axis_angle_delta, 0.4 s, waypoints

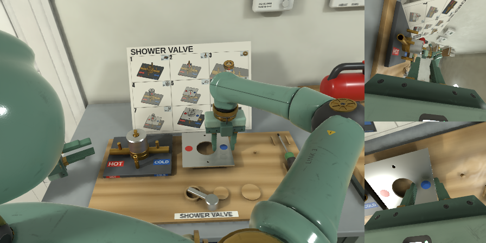R 559 -286 42, -1 -1 -100, 0 -100 1, 44. L 502 99 115, 43 -90 0, 0 0 100, 26. Base. Camera -15 -179 599, 78 2 -62, -1 -100 -5

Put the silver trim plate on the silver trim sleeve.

right position: 0.0 1.1 3.4; rotation: 0.89 -0.42 -0.19 0.3; gripper: 3.4
left position: 0.0 0.0 0.0
base: 0.0 0.0 0.0
